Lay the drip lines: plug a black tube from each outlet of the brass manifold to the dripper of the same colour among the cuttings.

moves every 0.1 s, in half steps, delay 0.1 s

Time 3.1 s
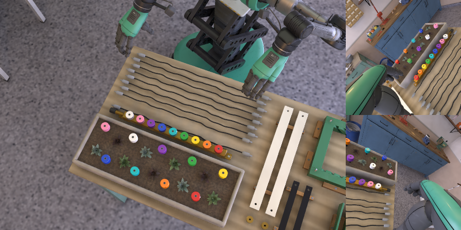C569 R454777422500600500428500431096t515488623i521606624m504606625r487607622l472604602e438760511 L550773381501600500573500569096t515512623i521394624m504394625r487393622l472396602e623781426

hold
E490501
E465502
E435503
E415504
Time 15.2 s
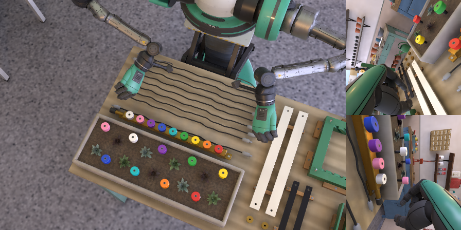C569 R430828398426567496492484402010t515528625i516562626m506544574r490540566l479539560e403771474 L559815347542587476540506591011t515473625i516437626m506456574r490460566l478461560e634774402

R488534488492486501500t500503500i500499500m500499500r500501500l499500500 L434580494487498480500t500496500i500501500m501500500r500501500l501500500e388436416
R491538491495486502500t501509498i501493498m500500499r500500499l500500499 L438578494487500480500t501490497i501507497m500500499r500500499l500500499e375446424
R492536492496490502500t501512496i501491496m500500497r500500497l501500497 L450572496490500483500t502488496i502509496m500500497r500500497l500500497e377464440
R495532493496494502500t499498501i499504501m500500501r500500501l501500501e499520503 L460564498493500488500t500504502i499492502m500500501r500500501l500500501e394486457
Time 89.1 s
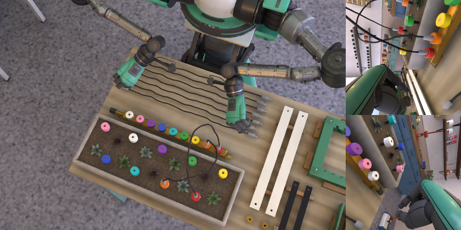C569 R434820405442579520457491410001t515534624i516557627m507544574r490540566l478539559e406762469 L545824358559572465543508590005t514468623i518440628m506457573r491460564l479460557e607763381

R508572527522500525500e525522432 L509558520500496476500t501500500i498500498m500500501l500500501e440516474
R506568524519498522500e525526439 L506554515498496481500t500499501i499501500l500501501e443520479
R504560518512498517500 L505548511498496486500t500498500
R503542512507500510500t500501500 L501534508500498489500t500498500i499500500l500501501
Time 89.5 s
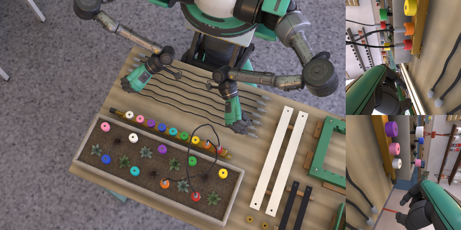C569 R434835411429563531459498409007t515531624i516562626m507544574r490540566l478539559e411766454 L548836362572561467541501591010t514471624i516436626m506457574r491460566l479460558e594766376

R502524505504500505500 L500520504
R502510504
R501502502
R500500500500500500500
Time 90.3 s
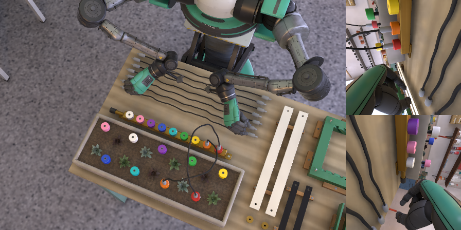C569 R435841413425558533459500409006t515532624i516562626m507544574r490540566l478539559e414771450 L548841363575557467540499592007t515468624i515436626m506457574r491460566l478461559e590770374

R500540500501498502500 L501542497498502501500
R500536500e511516484 L500536500
R502528499 L500528500
R502520499t500504500i500495500 L501518502500500500500t500498500i500503500
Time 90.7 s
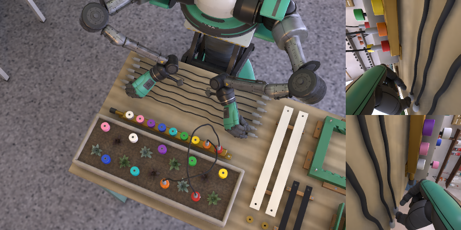C569 R434849413424557533460500408006t515532624i516562626m507544574r490540566l478539559e415775447 L549850363575557466541500591007t515468624i515436626m506457574r491460566l478461559e587775373

R501510502 L502508504t500497500
Rt501504500i501494500 L502502504i500504500
Rt500504500i501492499 Lt500497501i501504500
Rt500504500i501491499 Li501505500
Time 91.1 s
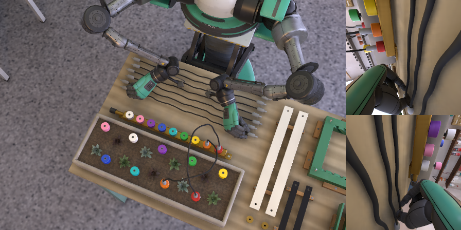C569 R435852413424557532460499408001t515536624i515560627m507544574r490540566l478539559e416776446 L549852363575557466541500591004t515466624i515438626m506457574r491460566l478461559e586776373

Rt500504500i501490498 Lt500497500i501506499
Rt500504500i502490497 Lt500495500i501508500
Rt500504500i502490497 Lt500495500i501508499
Rt500505500 Lt500495500i501508499
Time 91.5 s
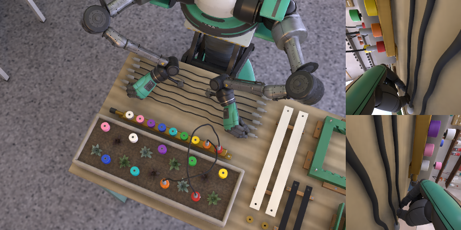C569 R435852413424557532460499408000t515539625i516556627m507544574r490540566l478539559e416776446 L549852363575557466541501591000t515462624i515440627m506457574r491460566l478461559e586776373

Rt500505500i501491498 Lt501496499i502509498
Rt500505498 Lt501491497i503514496m500500498r499499498l500500499
Rt501510496i503485495m500500498r500500498l501500498 L502500499m500500497r500500497l501500498
Rt502515494i504480493m500500497r500500497 Li502513496m500500497r500500497l501500497
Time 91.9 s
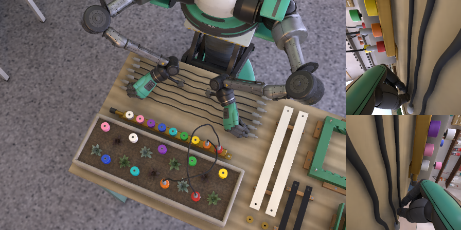C569 R435852413424557532460499408000t515541625i516557627m507544574r490540566l478539559e416776446 L549852363575557466541501591000t515460625i516443627m506457574r490460565l478461559e586776373

Rm500500497r500500497l501501497 Li501513496m500500497r500500497
R501504502501500497500i502481493m500500497r500500497 Lm500500497l500499498
Rm500500497r500500497l501500498 L500500500i502513496r500499498
Rm500500497r500500497l500500498 Lm500500498l500499499
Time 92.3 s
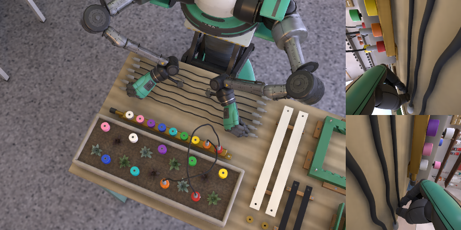C569 R435851413424557532460499408000t517541625i518556627m507544570r490540562l479540556e416776446 L549852363575557466541500591000t515460625i516444627m506457570r490460562l479461556e586776373

Rt501513495i503483494m500500497r500500497l500500498
Rt501515495i503482494m500500497l500500498
Rm500500497r500501497l500501498 Lm500499499r499499499l500500499
Ri503482493m500500497l500501498 Lt500492498i502511497m500499498r499499498
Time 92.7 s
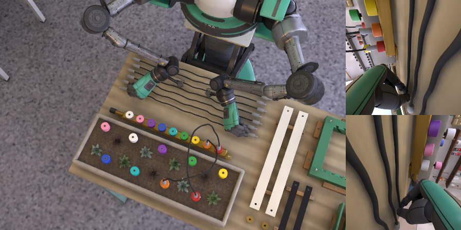C569 R435852413424557533460499408000t515541625i516556627m507544566r490540559l479540553e416776446 L549852363575557466541500591000t515460625i516444627m506457568r490459561l479460555e586776373

Rm500501498
Rm500501498r500501499l500501499
Lt500492497
Rr499502499
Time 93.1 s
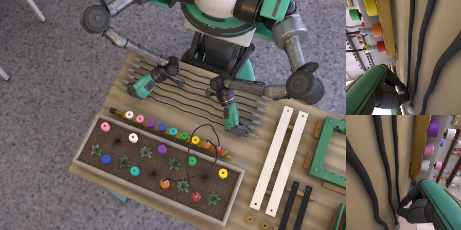C569 R435852413425557532460499408000t515542625i516556627m507545563r490541557l478541551e416776446 L549852363575557466541500591000t516460625i516444627m506455566r490458559l478460554e586776373

hold
hold
hold
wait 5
R500494500498500496500t502517493i504477492 L498492501502500504500t500490497i502512496l501500499
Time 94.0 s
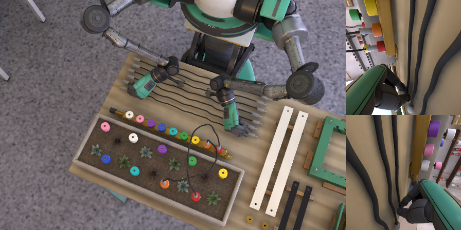C569 R435852413425557532460499408000t515542625i516556627m507545563r490543556l478542551e416776446 L549852363575557466541500591000t516461625i516445627m506456566r490458559l478460554e586776373

R502484499496500491500t502518492i504477491 L496480502503500507500m500500499r500499499
R505464496493500484500t502516494i504479493 L493462503506500515500e530470509
R507448495492500477500t500512496i502486495 L491448504512500521500
R508440492490502472500t500510497i502488496 L487434501514500527500
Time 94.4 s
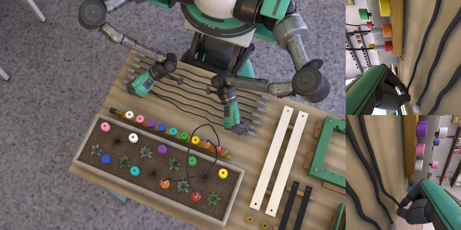C569 R436847412430565530460500408000t515540625i516555627m507545562r490543556l478542551e413774450 L547847364570564469541500591000t516462625i517446626m506456565r490458558l479459553e590773374

R503440488490502467500m500500501e468468571 L486428498517498529500
R497444484492502466500i502487496e471472574 L486428493519498529500
R494448481492502466500 L485432491520498530500
R490450478491502465500r500500501 L486432489520498530500
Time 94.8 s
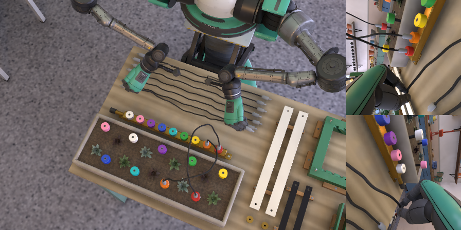C569 R437835409448582526459503409000t515540625i516555627m507545563r490543556l478542551e407767464 L544832363555581479540497592000t516462625i517446626m506456565r490458558l479459553e606766380

R490454478493502464500 L486434489522498530500
R490452478493504464500 L485432487521496528500
R488454479493504464500 L485432487519496529500
R488456477493502464500 L485436487520496530500
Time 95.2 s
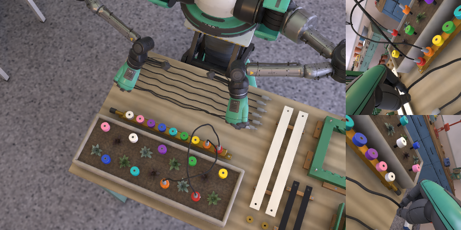C569 R436825404473594521459509409000t515540625i516555627m507545563r490543557l478542551e403767479 L540818361536593494539491591000t516462625i517446626m506456565r490458558l479459553e617765387

R487456475492504466500 L485438485522496530500e522490521
R484456470492506466500 L481442482521496528500e515490513
R482460464494506466500 L476446480521494528500
R480462459493506464500 L475452478524492529500
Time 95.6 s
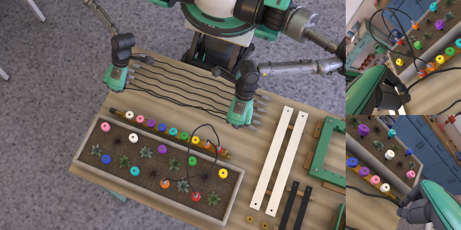C569 R434816398499599516459514410000t515540625i516555627m507545563r490543557l478542551e402768486 L535805358514599509539486591000t516462625i517446626m506456565r490458558l479459553e622763391

R480464459493506464500 L472454477522492530500
R480462459494506466500 L472452477521494528500
R481462458494508466500 L472452477521494528500
R483466457494508466500e504494485 L469456479521492528500
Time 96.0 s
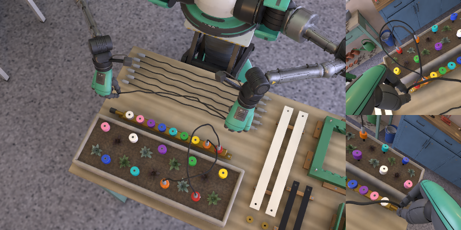C569 R430807388525596511460521411000t515540625i516555627m507545563r490543557l478542551e402768486 L528795354492596526538479590000t516462625i517446626m506456565r490458558l479459553e621763390

R489470455493506468500 L463462481518492527500
R504476450492506473500 L450474487513494525500
R519484444491504480500 L434488494510496522500
R534490434489504485500 L417504500505496517500e462490478
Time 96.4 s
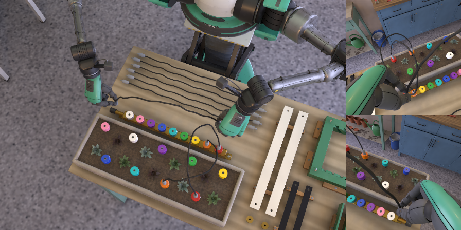C569 R431801378547588505461525411000t515540625i516555627m507545563r490543557l478542551e402767481 L518787351473589537539475589000t516462625i517446626m506456565r490458558l479459553e617762388

R545498430490504487500e511494447 L406514504503496516500e452486475
R550500430489504490500t501512496i503486495e515494445 L400518507500496515500
R552498429488504492500t501514495i503484494r500500499e517494449 L400518507498496516500m500500501
R551504432488504492500t501516494i503482493e519498448 L404522510498496516500m500500502r500501501l500500501
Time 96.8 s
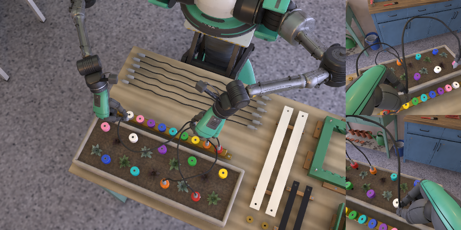C569 R441800362555584497461522410000t516541625i517555627m507545563r490543557l478542551e405766470 L497790352462584538539477589000t516462625i517446626m506456565r490458558l479459553e607760382

R547508438486504493500t500517493i502480492m500500499 L412528508496496515500
R537518451483502497500t500518493i502478491 L431540507490498513500m500501502r500501502l500500502
R527532466480502500500t499519493i500477491 L452552506486498513500
R515540485480502504500 L474556505481500513500
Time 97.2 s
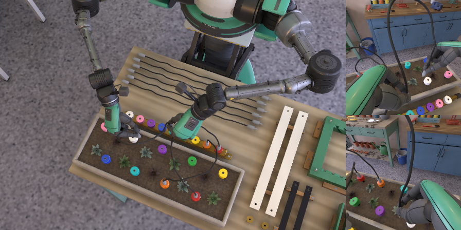C569 R450803349558581487461514409000t516541625i517555627m507545563r490543556l478542551e408767460 L479797353453581534540485591000t516462625i517446626m506456568r490459560l478460554e596760378

R505540498481500506500 L491552504483500510500
R503530503485500506500t501518494i503481493 L502536504488500507500
R502520504493500503500t501512496i503486496r500501499 L502520504493500503500
R503508501496500502500t499510496i500488496r500501500 L501508502496500502500m500499499r500499499l501500499
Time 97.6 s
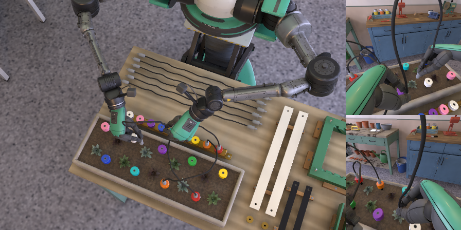C569 R451810348554581478460501408000t518540625i520555627m507545562r490543556l478542551e407770462 L477807353448581525540498591000t516462625i517446626m506457568r490459561l478460555e596765377

Rm500500501 Lm500499498r500499498l501500498
Rt499511496
Lm500500498
Rr500499500 Lr500500499
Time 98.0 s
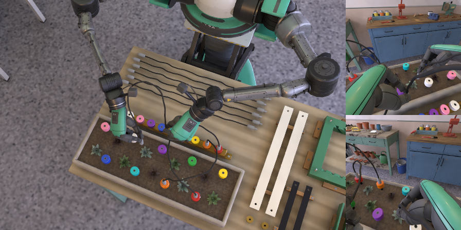C569 R451811348554581477460500408000t515539625i516554626m507545563r490543556l478542551e407771462 L477808353447581524540499591000t516462625i517446626m506456566r490458559l479459553e597765377

hold
R499496498 L502508505
R497484493502500499500 L509538520e512508501
R495468483505500496500e509486485 L515564533498500501500e516518502
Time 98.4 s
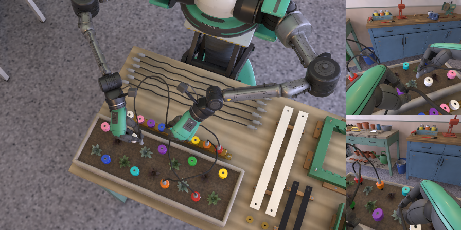C569 R451811347554581477460501408000t515539625i516554626m507545563r490542556l478542551e407771462 L477809354447581524540499592000t516462625i517446626m506456565r490458558l479460553e597766377

R490452467507500495500 L515570533e515528500
R484450450507500497500 L513562529e511526500
R480478430505500498500 L509554520501498502500
R479504422503500497500 L505542511
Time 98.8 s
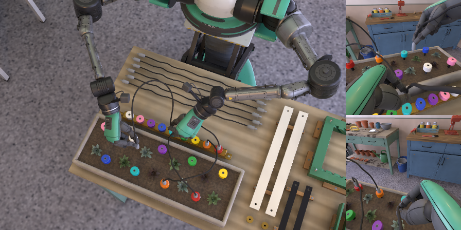C569 R448801339557580481460506408000t515539625i516554626m507545563r490542556l478542551e411768455 L480823361447581523540500592000t516462625i517446626m506456565r490458558l479460553e600771377

R479532428t501513496i502487496 L504528505500500500500
R484542444502502499500t501515495i503486495 L503516501
R491536469t501517494i503484494r500501500 L502510499
R497522488t501518494i503481493 L504508500
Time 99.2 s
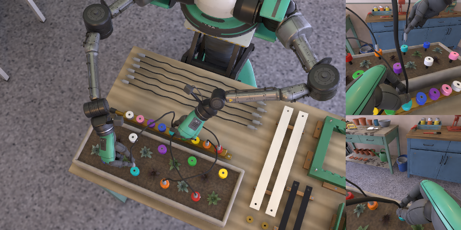C569 R445808325558580483460509409000t516540625i517555627m507545563r490542556l478542551e420773442 L481829361446581523540500592000t516462625i517446626m506456565r490458558l479460553e600774377

R497510497t500514495i501484494m500500499r500501499 L503512501
R500504500498500501500t500510497i501488496 L501518502
L503526501
Rm500500501r500499500 L503532501
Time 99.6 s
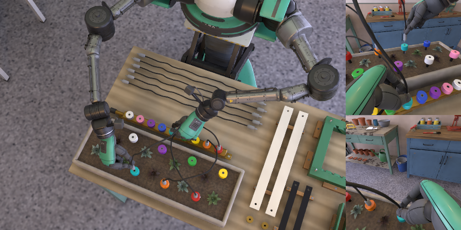C569 R444810324558580482460508409000t515539625i516554626m507545563r490543556l478542551e421775440 L481831362446581523540500592000t516462625i517446626m506456565r490458558l479460553e600776377

L503528501m500500501r500500501
Lm500500502l500500501
hold
Lm500500502r500500501l500500502
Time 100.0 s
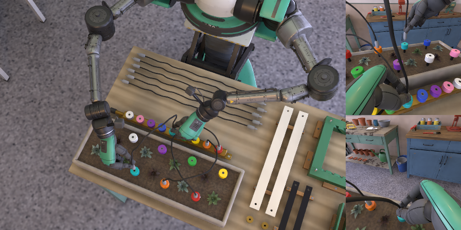C569 R444810324558580482460508409000t515539625i517554626m507545564r490543556l478542551e421775440 L481833362445580523540501592000t517462625i517446626m506456566r490458559l479460554e601777377

Lr500500501
Lr500500501
hold
hold
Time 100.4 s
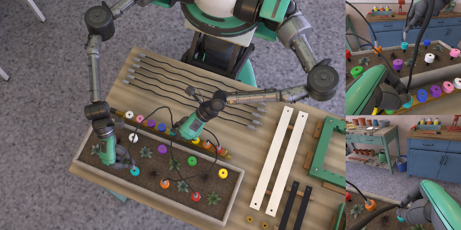C569 R444810324558580482460508409000t515539625i517554626m507545564r490543556l478542551e421775440 L481833362445580523540501592000t517462625i517446626m506456568r490458560l478460555e601777377

R501500497
hold
R502504499505500498500
R505510502511500495500
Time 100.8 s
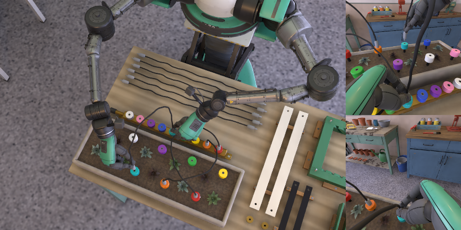C569 R444810324558580482460508409000t515539625i517554626m507545564r490543556l478542551e421775440 L481833362445580523540501592000t517462625i517446626m506456568r490458560l478460555e601777377

R504512500511500495500
R498512495
R494512492
R491512491
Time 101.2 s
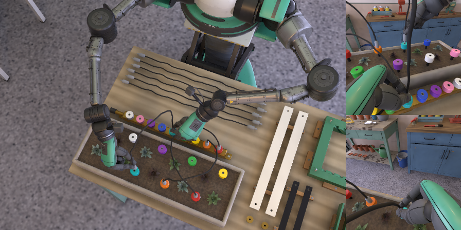C569 R445812324560579487460515409000t515539625i517554626m507545564r490543556l478542551e423775438 L481833362445580523540501592000t517462625i517446626m506456568r490458560l478460555e601777377

R494512492
R498516495
R498524496504500498500
R497534497512500497500t501513496i502487496
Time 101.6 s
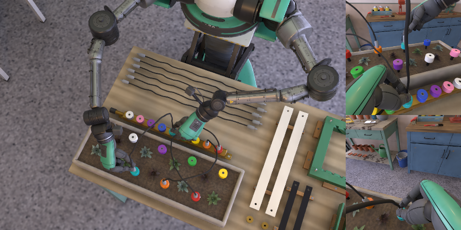C569 R444814323560579487461515409000t516539625i517554626m507545564r490543556l478542551e424777437 L481833362445580523540501592000t517462625i517446626m506456568r490458560l478460555e601777377

R498534496512500497500t501515495i502485495
Rt500514495
R499526498t500511497i501489497m500499501r500500501l501499501
Rm500499502r500499503l501499502
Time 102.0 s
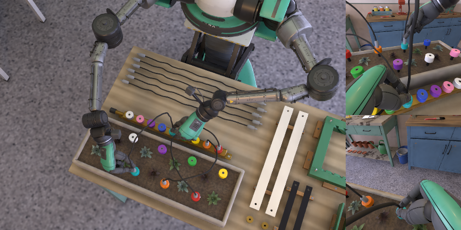C569 R444817323562578490461520410000t516539625i517554626m507545564r490542556l478542551e427778434 L481833362445580523540501592000t517462625i517446626m506456568r490458560l478460555e600777377

Rm500499503l501499503
Rm500500503r500499503
R500524500l500499502 L501520497
R498532501m500500502 L501522497
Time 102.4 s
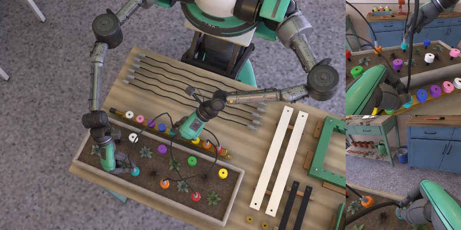C569 R444817323562578490461520410000t516540625i517554626m507544567r490541560l479540554e427778434 L481833362445580523540501592000t517462625i517446626m506456568r490458560l478460555e600778377

R498540501e498508501 L502526499
R498546501e498508501 L501528497
R498548501505498502500r500500501 L501528497
hold
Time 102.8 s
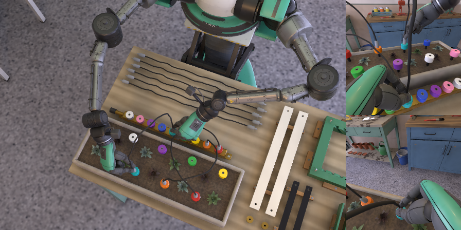C569 R443817323562577489461518410000t516539625i518554626m507544568r490541560l478540555e427778434 L481833362445580523540502592000t517462625i518446626m506456568r490458560l478460555e600778376

R498530501 L501518497e497496499
R498504501 L501504497e500488500
R500496500 L501500497
R500498500 L502500499
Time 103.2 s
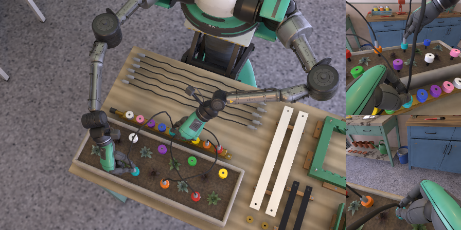C569 R443817323562578491461520410000t516540625i517554626m507544569r490541561l478540555e427778434 L481833362446581523540500592000t517462625i517446626m506456568r490458560l478460555e600777376

Rt500512496i501487496r500500499
R498500501t500513495i501486495m500500499 Lm500500501
Rt501514495i502485495m500500498r499501498l500501499
Rt501515495i503483494l500501498
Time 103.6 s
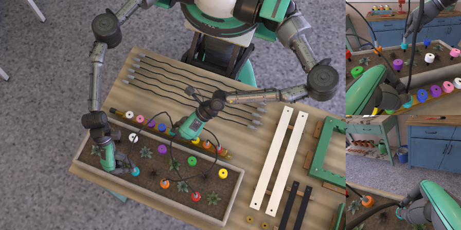C569 R444816323562578491461521410000t515540625i516555626m507544568r490541560l478540555e427777434 L481832362446581523540500592000t516462625i517446626m506456568r490458560l478460555e600776376

R496506502t501516494i503482493m500500498r500501498
R496520502t501518494i503481493
R495532502t502519493i504480492m500501498r500500498l501501499 L502502499
R495542504t501517494i503481493
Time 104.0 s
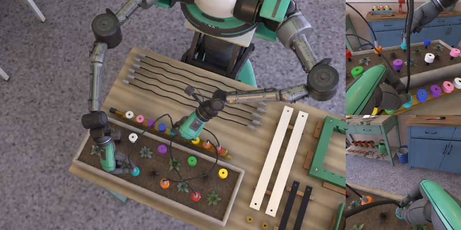C569 R443817323562578490461520410000t516540625i517554626m507544566r490542558l478541553e427777434 L481832362446581523540500592000t516462625i517446626m506456569r490458560l478460555e600776376

R497548503t500511496i501488496
R497552503t500510497i502489497m500499502r500500501l500499501
R499540503m500499503r500499502l500499502
R499514503r500499503
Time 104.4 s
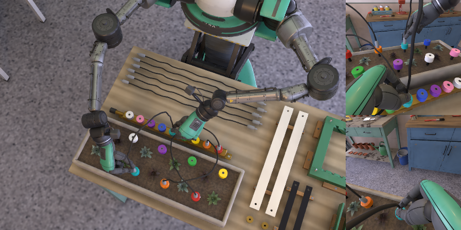C569 R443817323562577489461518410000t516539625i518553626m507544566r490542558l478541553e426779434 L481832362446581523540501592000t516461625i517446626m506456569r490458560l478460555e600776376

R499492503
R498482501m500500501l501500501
R496478502t500511497i501488496
Rt500512496i501486495
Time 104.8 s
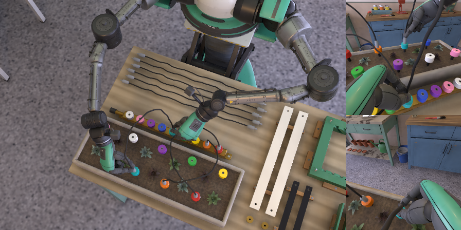C569 R443816323562578492461521410000t516540625i517555627m507544568r490541560l479540555e427777434 L481833362446581523540500592000t516462625i517446626m506456569r490458560l478460555e600776377

Rt501513496i502485495m500500499r500500499
Rt501514495i503483494r500501499l500500499
Rt501515495i503482494m500500498r500501498
Rt501516494i503481493l500500498
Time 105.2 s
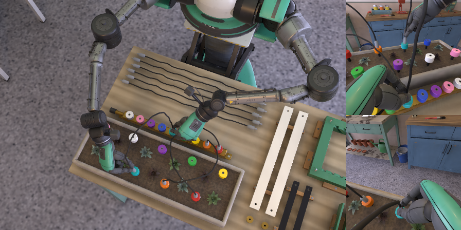C569 R443815323561578492461521410000t515541625i516556627m507544567r490542560l479541554e427777434 L481832362446581524540500592000t516462625i517446626m506456569r490458560l478460555e600776377

Rt502517493i504480492m500500498r500501498
R499488503t502518493i504479492m500501498l500501498
Rt502519492i504477491r500501498
Rm500501498
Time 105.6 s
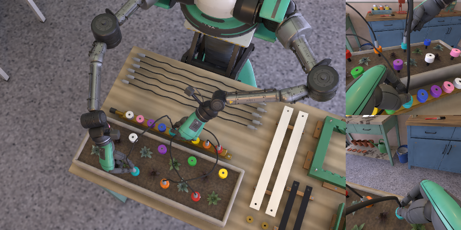C569 R443815323561578492461521410000t515541625i516556627m507545565r490543558l478541552e427777434 L481832362446581524540500592000t516462625i517446626m506456569r490458560l478460555e600776377

hold
Rt501520492l500500499
hold
Rr499500499
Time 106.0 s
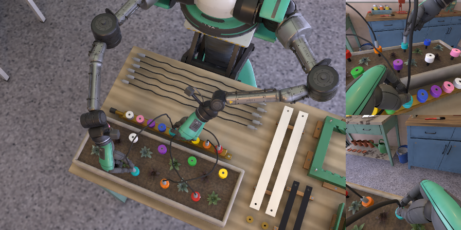C569 R443815323561578492461521410000t516541625i517555627m507545563r490543557l478541551e426777434 L481832362446581524540500592000t516462625i517446626m506456569r490458560l478460555e600776377

hold
hold
Rt500515495i502483494
Rt500510497i501487496
